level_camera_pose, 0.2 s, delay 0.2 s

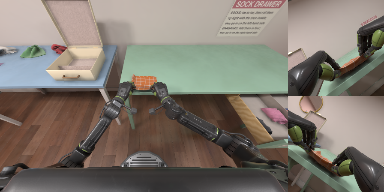R 53 466 426, -31 66 69, -16 -75 64, 0, tips 15 37 125, 21 51 126, 1 50 126, -12 45 121, -27 48 109. L -67 462 429, 29 65 70, -16 76 -63, 0, tips 17 -36 125, 22 -50 126, 8 -50 127, -13 -47 122, -27 -49 109. Base. Head 0 52. Camera 696, 0 79 62, 100 0 0
R513617357469566569484425564000t500500500i500500500m500500500r500500500l500500500 L483616357529565570484576437000t500500500i500500500m500500500r500500500l500500500 B500500500 E500500

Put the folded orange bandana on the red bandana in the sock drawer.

R513605358469574560481433572000t504537481i498479490m503489494r500498499l500501500 L483604359530574561481567428000t503464482i497521489m496513493r500499500
